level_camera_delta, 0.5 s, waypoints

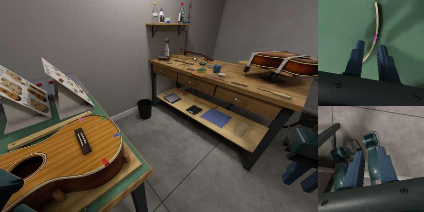R 302 284 130, 1 100 1, 88 0 -47, 22. L -725 420 183, 0 100 0, -100 0 -2, 22. Base. Camera 450, 0 56 83, 100 0 0

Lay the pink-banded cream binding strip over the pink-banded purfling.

R500500500 L496501502500498500500 B500500500
